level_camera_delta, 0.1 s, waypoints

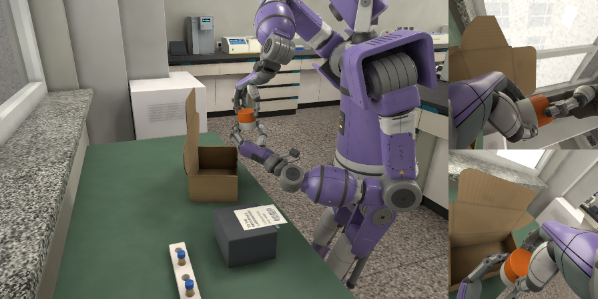R 68 290 986, 0 100 0, -67 0 74, 48, tips 7 16 124, 23 79 125, 5 80 125, -12 74 122. L 73 334 983, -10 -53 84, 99 0 11, 49, tips 19 -16 124, 20 -80 126, 3 -80 126, -12 -73 121. Base. Camera 1455, 0 39 92, 100 1 0

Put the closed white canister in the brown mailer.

R500500501501502501485t522532492i496482497m499486497r500500500 L499500499499496499501t500502500i500499500m500499500r500499500 B501500501
